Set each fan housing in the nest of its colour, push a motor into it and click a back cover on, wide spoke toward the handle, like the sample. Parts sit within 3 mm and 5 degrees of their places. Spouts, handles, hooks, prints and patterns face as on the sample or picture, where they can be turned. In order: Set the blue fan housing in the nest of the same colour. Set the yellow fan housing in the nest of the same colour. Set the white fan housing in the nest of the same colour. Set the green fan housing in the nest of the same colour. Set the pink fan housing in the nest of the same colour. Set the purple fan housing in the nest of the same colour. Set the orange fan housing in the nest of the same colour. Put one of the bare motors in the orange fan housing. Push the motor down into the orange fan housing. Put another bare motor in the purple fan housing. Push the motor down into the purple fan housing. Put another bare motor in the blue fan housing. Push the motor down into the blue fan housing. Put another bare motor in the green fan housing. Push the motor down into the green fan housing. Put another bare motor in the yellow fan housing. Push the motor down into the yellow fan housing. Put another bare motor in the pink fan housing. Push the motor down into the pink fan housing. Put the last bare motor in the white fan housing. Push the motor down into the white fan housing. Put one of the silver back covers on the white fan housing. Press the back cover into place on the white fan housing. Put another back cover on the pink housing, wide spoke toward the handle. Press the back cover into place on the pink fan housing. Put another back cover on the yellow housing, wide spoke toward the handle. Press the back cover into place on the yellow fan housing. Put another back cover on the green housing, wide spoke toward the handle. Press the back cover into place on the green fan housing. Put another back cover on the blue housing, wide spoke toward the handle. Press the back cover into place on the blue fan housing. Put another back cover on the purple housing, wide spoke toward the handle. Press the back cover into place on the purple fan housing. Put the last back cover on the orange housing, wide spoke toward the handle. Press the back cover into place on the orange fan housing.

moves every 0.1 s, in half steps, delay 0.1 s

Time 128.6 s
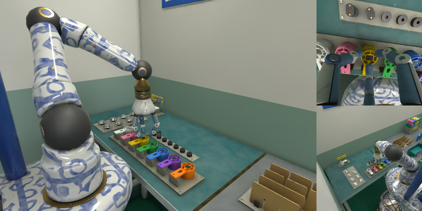C519 R485587426500600500529500404035t500475646i522512646m478513646e416488409

R512516511t500499500
R505524504
R500526503
R500530503m499501502
R502528504
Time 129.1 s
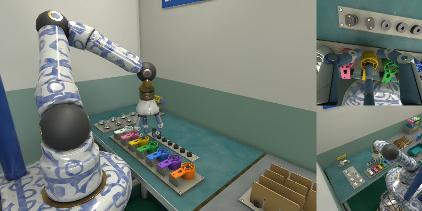C519 R487590428498600499529500404036t500474647i523513646m478512643e419489412

Rm498502506
Rm497503508
Rm496503509
R504518505m496504509
R504502505m495505509
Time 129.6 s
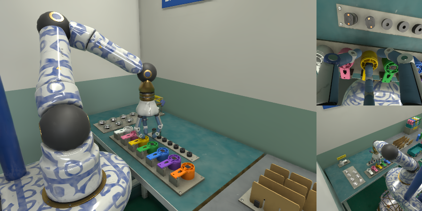C519 R487590428497600498529499404036t500473647i523514646m479512642e419489412

R507484510505504496500m494505509
R528478530504524498500e503514517
R549480551504544498500
R555496557503548500500m502498497
R543508546503542500500m504497495
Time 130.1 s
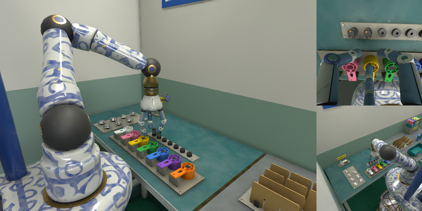C519 R494586436498600500509500400041t500473647i523514646m473516652e423494418

R523508527501524498500
R508504509501508498500
hold
R500500500
R500502500t500503500i499499501m503498500
